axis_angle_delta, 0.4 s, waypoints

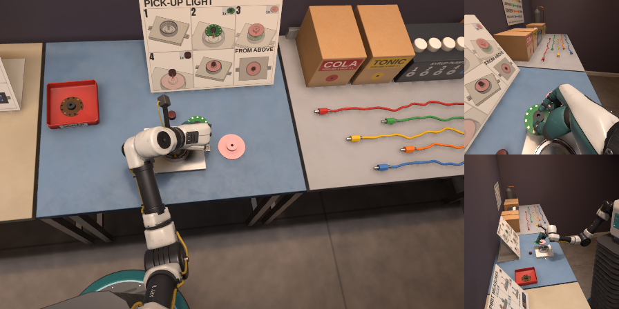R 530 -449 87, 55 -20 -81, -33 -94 0, 10, tips 15 30 124, 15 64 125, 6 45 63, -10 43 56, -22 41 51. Base. Camera 82 -280 1075, 31 -22 -92, -32 -94 12

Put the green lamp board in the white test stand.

position: -2.6 7.2 0.8; rotation: 0.02 0.00 -1.00 23.3; gripper: 0.0; thumb: 0.1 1.1 -0.3; index: 0.1 -1.1 -0.3; middle: 0.0 0.0 0.0; ring: 0.0 0.0 0.0; little: 0.1 0.0 0.1
base: 0.0 0.0 0.0
